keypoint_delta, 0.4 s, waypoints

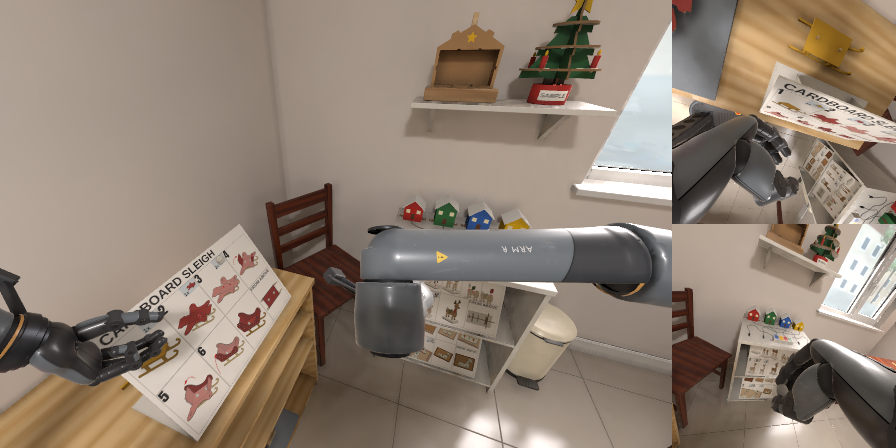R 104 392 330, -9 94 33, 73 -16 66, 13, tips 17 32 124, 25 62 124, 6 61 125, -14 43 56. L -308 380 277, 73 27 63, 20 -96 18, 29, tips 16 -24 124, 26 -70 125, 6 -69 125, -13 -40 67. Base. Head 4 32. Camera 675, 0 52 85, 100 0 0

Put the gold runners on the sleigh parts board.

R502499496509497510489501493t501515495i499493498m500491496r500500500 L502499499501495500499503499t500500500i500500500m500500500r500500500 B516500512
